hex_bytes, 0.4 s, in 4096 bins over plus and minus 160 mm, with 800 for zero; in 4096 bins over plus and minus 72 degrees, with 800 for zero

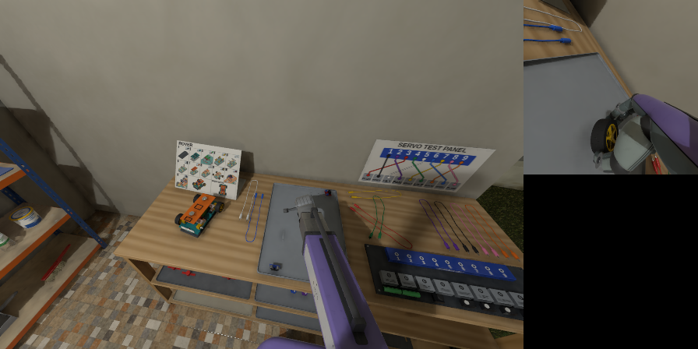R 219 816 642, 23 97 -1, 7 -1 100, 51, tips 15 13 122, 24 78 123, 6 79 123, -8 28 64, -17 31 57. Base. Camera 1680, 0 65 76, 100 0 0

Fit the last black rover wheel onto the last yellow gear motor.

CED5E367780C9C48759D9800800800800800800800800800800800800800800800800800800
